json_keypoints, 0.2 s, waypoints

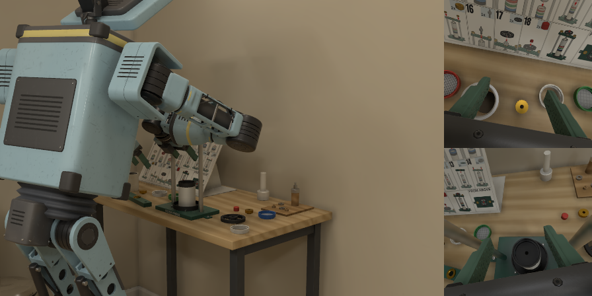R 398 -100 200, 74 -3 -67, -5 -100 -1, 72. L 539 218 116, 59 -18 -79, -29 -96 0, 78. Base. Camera -1264 -1317 570, 83 53 -16, 54 -84 0
{"right": {"points": [309.5, -96.3, 280.8, 400.6, -54.2, 200.4, 395.9, -146.5, 199.8]}, "left": {"points": [468.3, 239.7, 211.0, 524.5, 171.1, 116.4, 553.2, 264.8, 116.3]}, "base": [0.0, 0.0, 0.000]}

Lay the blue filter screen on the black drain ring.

{"right": {"points": [330.2, -98.4, 332.9, 420.6, -57.0, 251.3, 415.4, -149.3, 251.1]}, "left": {"points": [463.5, 253.7, 210.0, 519.1, 184.7, 115.4, 548.6, 278.1, 115.3]}, "base": [0.3, 0.1, 0.000]}
